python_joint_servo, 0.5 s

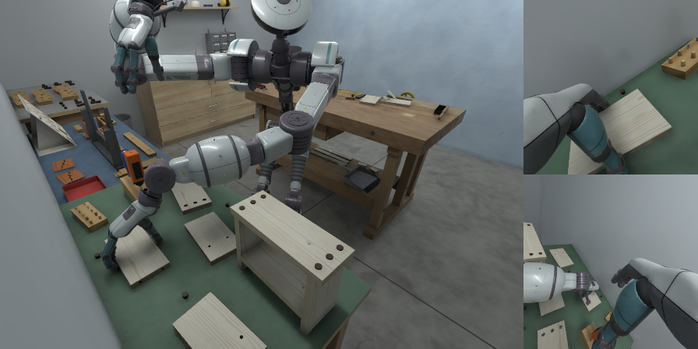R joints 118 55 -52 111 73 -103 48, 689 -271 463, 0 0 -100, 100 0 0, 119, tips 21 -14 152, 30 130 154, 6 130 155. L joints 104 -3 -85 49 59 -51 28, 924 -252 21, 0 0 -100, -86 51 0, 119, tips 22 12 152, 30 -129 154, 6 -129 154. Torso joints 422. Base. Camera 1363 277 646, -81 -24 -53, -28 96 0
right.servo_j([2.066, 0.962, -0.905, 1.945, 1.277, -1.794, 0.830])
right.gripper.move(0.119)
right.move_thumb(0.021, -0.014, 0.152)
right.move_index(0.030, 0.130, 0.154)
right.move_middle(0.006, 0.130, 0.155)
left.servo_j([1.824, -0.052, -1.487, 0.859, 1.033, -0.891, 0.489])
left.gripper.move(0.119)
left.move_thumb(0.022, 0.012, 0.152)
left.move_index(0.030, -0.129, 0.154)
left.move_middle(0.006, -0.129, 0.154)
torso.move(0.422)
base.move(0.000, 0.000, 0.000)

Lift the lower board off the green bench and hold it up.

left.servo_j([1.822, -0.051, -1.486, 0.860, 1.033, -0.891, 0.488])
left.gripper.move(0.109)
left.move_thumb(0.022, 0.004, 0.153)
left.move_index(0.030, -0.127, 0.155)
left.move_middle(0.006, -0.124, 0.154)
